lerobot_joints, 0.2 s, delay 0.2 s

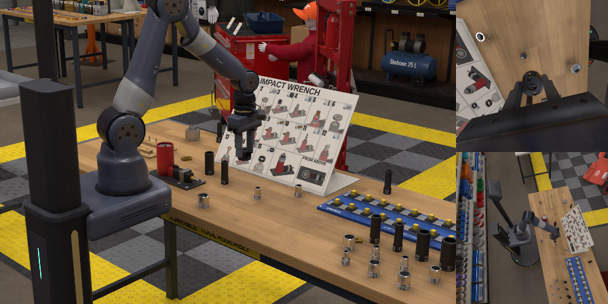R joints 19 29 101 -1 50 68, 427 -130 153, 0 -1 -100, -100 -5 0, 42. Torso joints 575. Base. Camera -1033 -1459 833, 68 65 -33, 69 -72 0
{"j1.pos": 19.3, "j2.pos": 28.7, "j3.pos": 100.9, "j4.pos": -0.6, "j5.pos": 50.3, "j6.pos": 68.0, "grip.pos": 38, "t1.pos": 574.7, "forward.pos": 0.0, "left.pos": 0.0, "turn_left.pos": 0.0}

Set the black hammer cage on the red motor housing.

{"j1.pos": 4.7, "j2.pos": 23.7, "j3.pos": 107.1, "j4.pos": -0.1, "j5.pos": 49.2, "j6.pos": 84.1, "grip.pos": 29, "t1.pos": 574.8, "forward.pos": 0.0, "left.pos": 0.1, "turn_left.pos": 0.0}
